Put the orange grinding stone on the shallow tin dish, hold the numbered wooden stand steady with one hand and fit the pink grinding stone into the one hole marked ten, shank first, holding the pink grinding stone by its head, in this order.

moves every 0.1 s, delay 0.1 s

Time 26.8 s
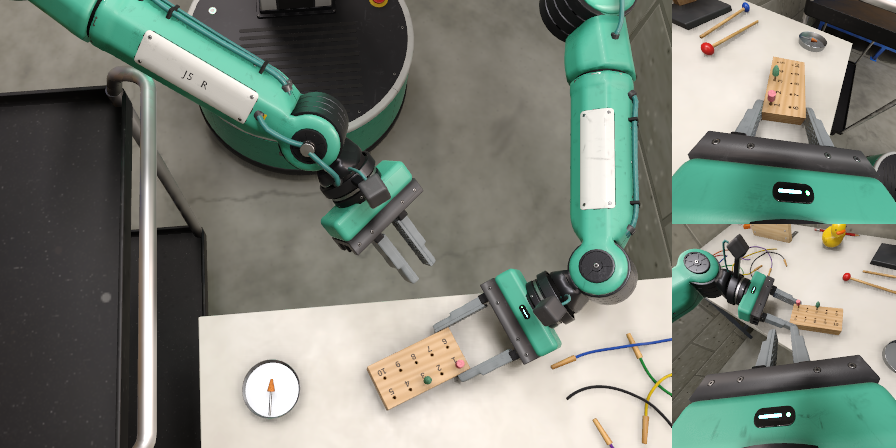C571 R528700304559558444430500428020e416639377 L540724282421549462456500590060e585686396

R503505497500502500500 L500498508500503501500
R507510492500504500500 L503497513500507501500
R510512490500504500500 L504498518500510500500
R510513490500504501500 L503498520500511500500
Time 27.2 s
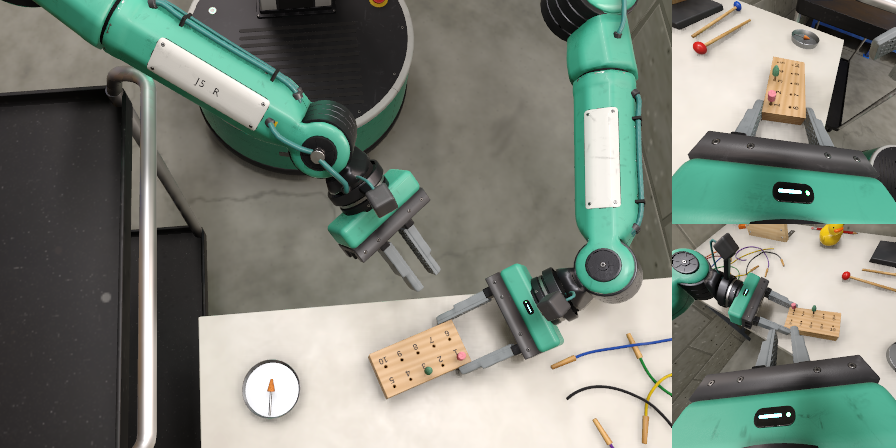C571 R530703301557558442428500431020e419642377 L541723285419548467462500593060e585687396

R508511491500504501500 L502498518500509500500
R506509493500504500500 L502498513500506500500
R503504497 L500498508500504500500
R500500500 L499498504
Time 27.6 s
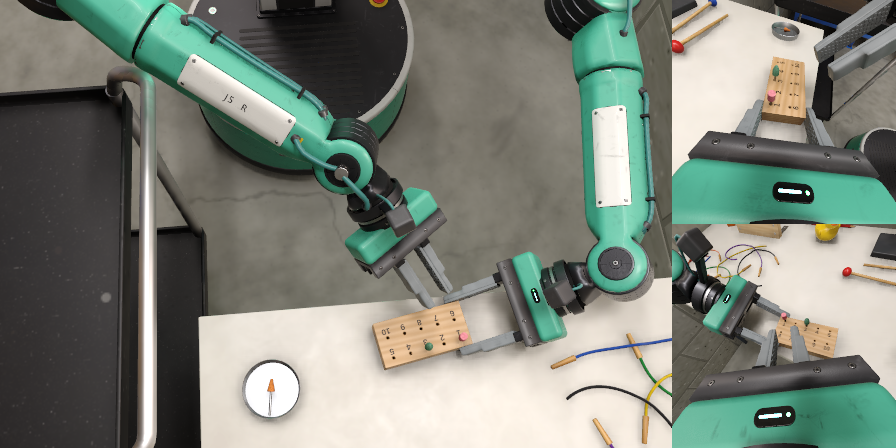C571 R534708297553559439424500435020e427646376 L543724291416549477474500596060e587687397

hold
hold
hold
hold
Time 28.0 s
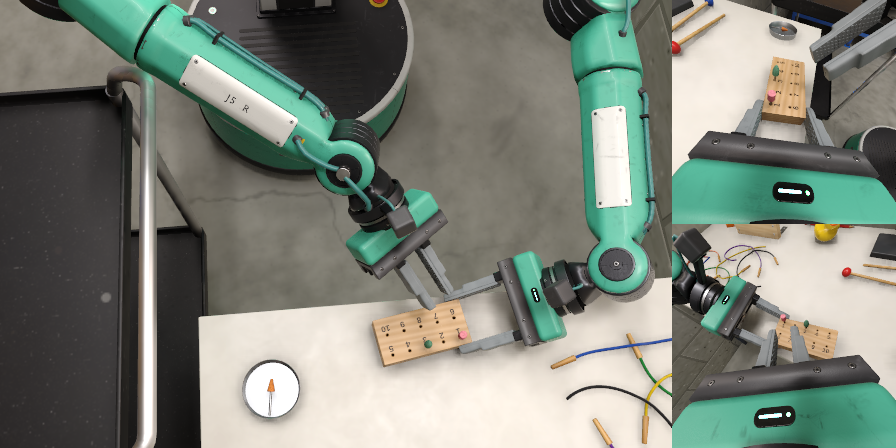C571 R534708297553559439424500435020e427647376 L543723291415549478475500597060e586687397

R504505495
R510511489
R513514486
R512513485499500500500
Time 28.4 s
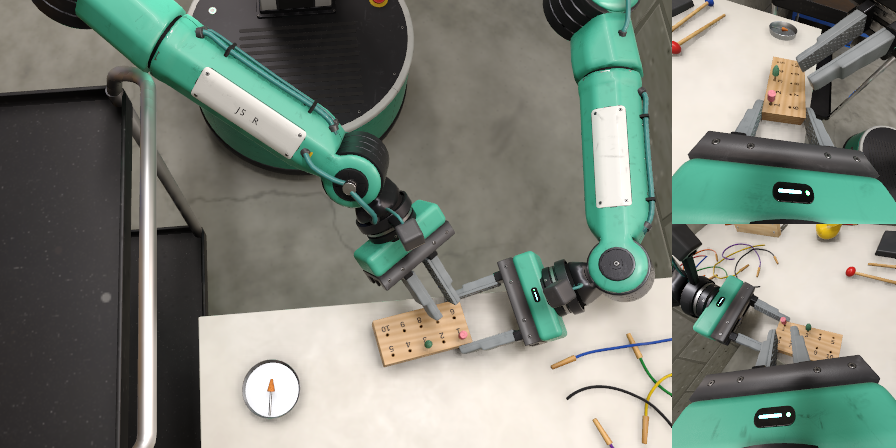C571 R537712294553559439424500435020e431650376 L543724291415549478475500597060e586687397

R509511487
R507509491
R507506493
R506506493
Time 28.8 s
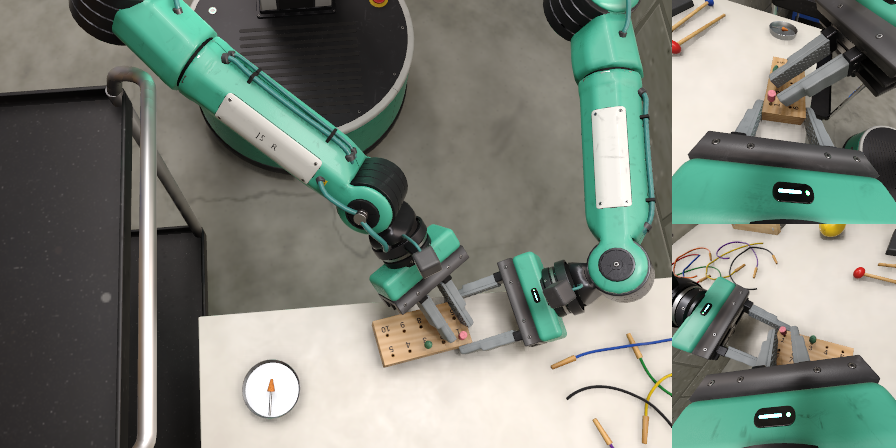C571 R542717288553559439424500435020e439658376 L543724291415549478475500597060e586687397

R503503497
hold
hold
hold
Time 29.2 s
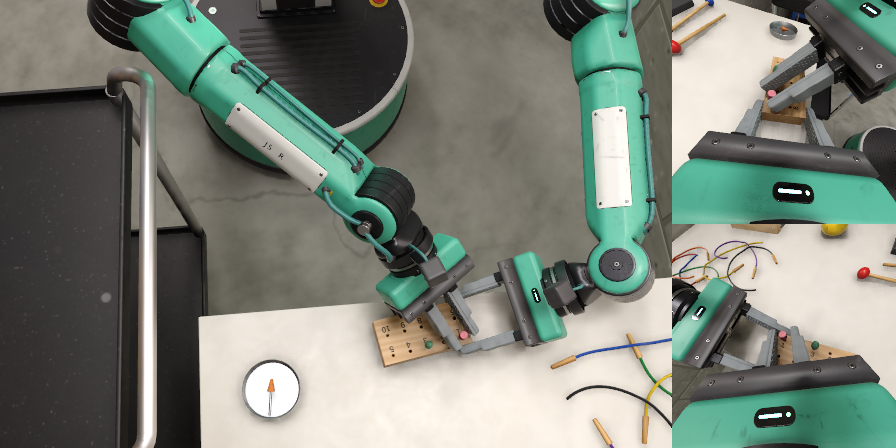C571 R543718286553559439424500435020e443662377 L543724291415549478475500597060e586687397

R499499501
hold
R499499502500500500497
hold
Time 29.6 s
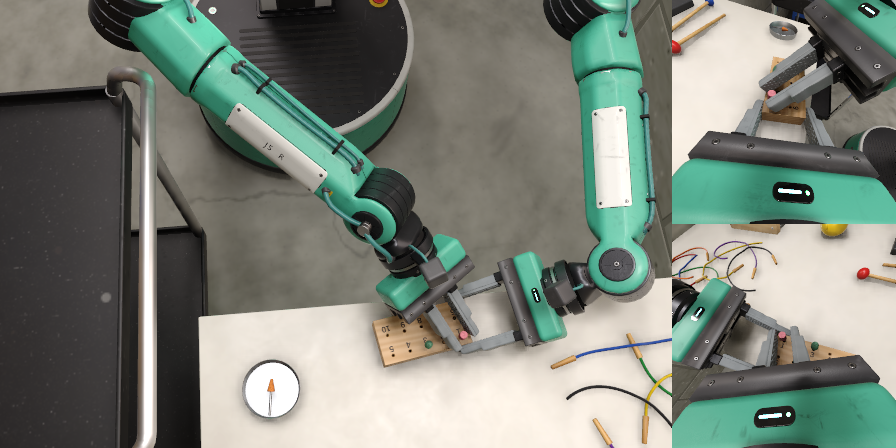C571 R544719286553559439424500435017e443662377 L543724291415549478475500597060e586687397

R498498503500500500497
hold
R499498502500500500497
R499499501
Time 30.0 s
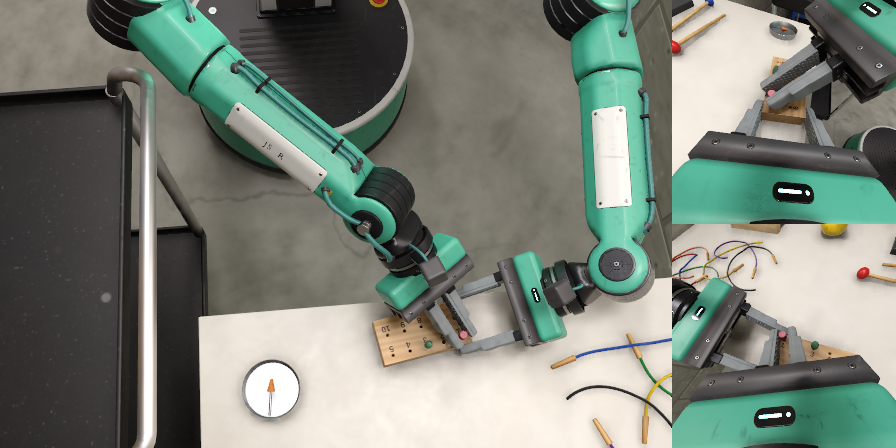C571 R543718286553559439424500435011e443662377 L543724291415549478475500597060e586687397

R499499501500500500497
R498499502
hold
hold
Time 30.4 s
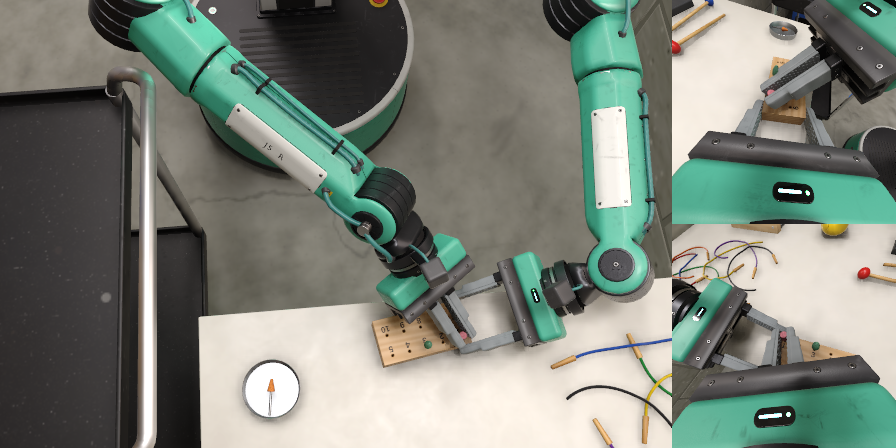C571 R544718286553559439425500434009e443662377 L542724291415549478475500597060e586687397

hold
R498499502499500500496
R498499502499500500509
hold
hold
